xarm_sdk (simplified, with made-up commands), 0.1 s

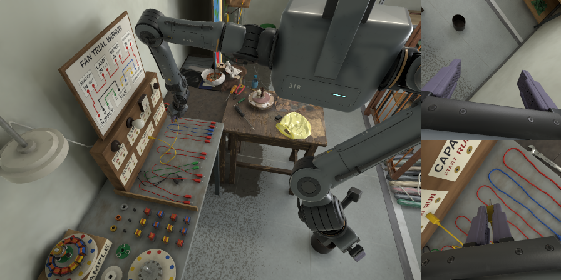R 0 -643 140, -8 -39 -92, -85 51 -14, 12. L 457 152 387, -22 48 -85, 67 71 22, 94. Camera 771 -65 1040, -59 -28 -76, -39 92 -4
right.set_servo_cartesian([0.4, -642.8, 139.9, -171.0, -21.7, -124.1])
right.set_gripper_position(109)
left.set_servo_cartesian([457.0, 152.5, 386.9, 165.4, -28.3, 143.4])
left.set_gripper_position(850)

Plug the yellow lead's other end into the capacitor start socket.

right.set_servo_cartesian([-0.2, -666.1, 131.3, -170.4, -30.4, -108.7])
right.set_gripper_position(0)
left.set_servo_cartesian([457.0, 152.4, 386.9, 165.4, -28.3, 143.5])
